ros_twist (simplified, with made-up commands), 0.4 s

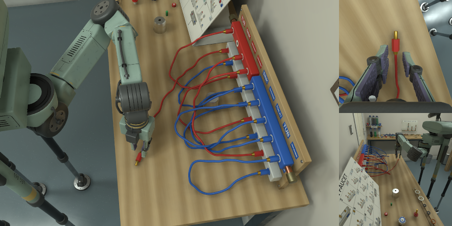R 491 -104 57, -4 -7 -100, -88 47 0, 26. Base. Camera 516 -519 935, 8 51 -86, 99 -16 0

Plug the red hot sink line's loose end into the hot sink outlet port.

twist: {linear: {x: 0.000, y: 0.000, z: -0.009}, angular: {x: 0.00, y: 0.00, z: 0.00}}
gripper: {position: 0.026}
cmd_vel: {linear: {x: 0.000, y: 0.000}, angular: {z: 0.000}}
